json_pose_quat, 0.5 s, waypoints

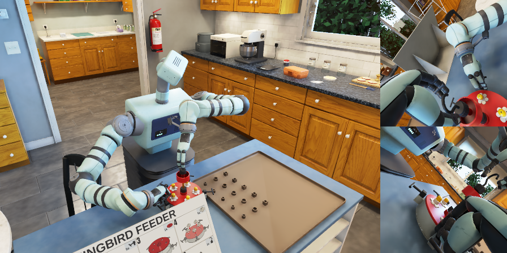R 480 -224 41, -11 41 -91, -22 88 42, 0, tips 18 37 68, 14 40 105, 5 37 63. L 481 -138 188, 0 0 -100, -75 67 -1, 38, tips 13 -14 104, 20 -65 105, 6 -64 105. Base. Camera 1172 -576 752, -74 50 -45, 57 82 -1
{"right": {"position": [0.480, -0.224, 0.041], "rotation": [0.029, 0.120, -0.969, -0.216], "gripper": 0.000, "thumb": [0.018, 0.037, 0.068], "index": [0.014, 0.040, 0.105], "middle": [0.005, 0.037, 0.063]}, "left": {"position": [0.481, -0.138, 0.188], "rotation": [0.001, -0.409, 0.912, -0.003], "gripper": 0.038, "thumb": [0.013, -0.014, 0.104], "index": [0.020, -0.065, 0.105], "middle": [0.006, -0.064, 0.105]}, "base": [0.000, 0.000, 0.000]}

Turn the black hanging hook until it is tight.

{"right": {"thumb": [0.018, 0.037, 0.067], "index": [0.014, 0.041, 0.105]}, "left": {"position": [0.481, -0.140, 0.160], "rotation": [-0.001, -0.680, 0.733, -0.002], "thumb": [0.012, -0.014, 0.104]}}
